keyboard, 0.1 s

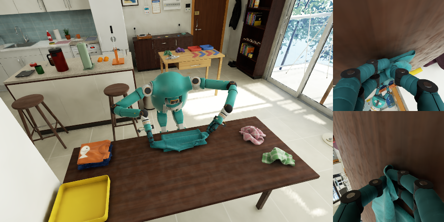R -150 931 909, 27 67 -69, -14 74 66, 0, tips 0 -7 146, 12 5 148, -12 6 147. L 295 922 1004, -66 61 -44, 19 -43 -88, 0, tips 0 7 145, 12 -6 146, -12 -4 147. Base. Camera 959, -3 58 82, 100 5 0

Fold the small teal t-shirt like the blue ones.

R> z20 thumb 0 -3 -1 index 0 4 0 middle 0 3 -1 L> w1 z24 thumb 0 2 0 index 0 -2 0 middle 0 -3 0
